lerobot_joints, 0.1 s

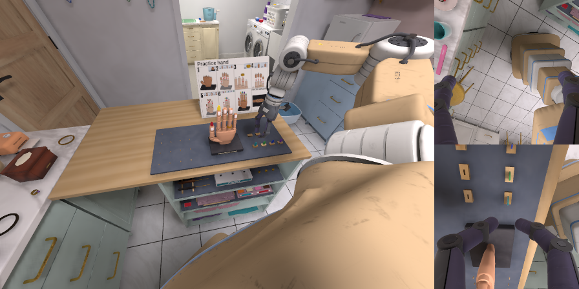R joints 135 79 -136 104 -79 12 -38, 314 -491 102, 6 13 -99, -88 48 1, 20, tips 0 -19 146, 0 18 146. L joints 159 36 -124 113 -84 52 -117, 305 297 336, 0 0 -100, 0 -100 0, 126, tips 0 75 146, 0 -74 147. Torso joints 518. Base. Head -40 48. Camera 79 -53 536, 51 -43 -74, -65 -76 0
{"right_j1.pos": 134.6, "right_j2.pos": 78.6, "right_j3.pos": -136.1, "right_j4.pos": 104.2, "right_j5.pos": -79.0, "right_j6.pos": 12.1, "right_j7.pos": -37.5, "right_grip.pos": 16, "right_thumb_x.pos": 0.0, "right_thumb_y.pos": -18.6, "right_thumb_z.pos": 146.3, "right_index_x.pos": 0.0, "right_index_y.pos": 18.5, "right_index_z.pos": 146.2, "left_j1.pos": 158.9, "left_j2.pos": 36.0, "left_j3.pos": -124.0, "left_j4.pos": 112.6, "left_j5.pos": -84.0, "left_j6.pos": 51.7, "left_j7.pos": -117.4, "left_grip.pos": 100, "left_thumb_x.pos": 0.0, "left_thumb_y.pos": 74.6, "left_thumb_z.pos": 146.0, "left_index_x.pos": 0.0, "left_index_y.pos": -74.0, "left_index_z.pos": 146.6, "t1.pos": 518.1, "forward.pos": 0.0, "left.pos": 0.0, "turn_left.pos": 0.0, "pan.pos": -40.3, "tilt.pos": 47.9}

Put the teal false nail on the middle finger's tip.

{"right_j1.pos": 124.7, "right_j2.pos": 81.0, "right_j3.pos": -130.8, "right_j4.pos": 103.5, "right_j5.pos": -75.8, "right_j6.pos": 8.2, "right_j7.pos": -39.7, "right_grip.pos": 16, "right_thumb_x.pos": 0.0, "right_thumb_y.pos": -18.6, "right_thumb_z.pos": 146.4, "right_index_x.pos": 0.0, "right_index_y.pos": 18.9, "right_index_z.pos": 146.2, "left_j1.pos": 158.9, "left_j2.pos": 36.1, "left_j3.pos": -124.1, "left_j4.pos": 112.7, "left_j5.pos": -83.9, "left_j6.pos": 51.6, "left_j7.pos": -117.4, "left_grip.pos": 100, "left_thumb_x.pos": 0.0, "left_thumb_y.pos": 74.6, "left_thumb_z.pos": 146.0, "left_index_x.pos": 0.0, "left_index_y.pos": -74.0, "left_index_z.pos": 146.6, "t1.pos": 518.7, "forward.pos": 0.0, "left.pos": 0.0, "turn_left.pos": 0.0, "pan.pos": -40.3, "tilt.pos": 47.9}
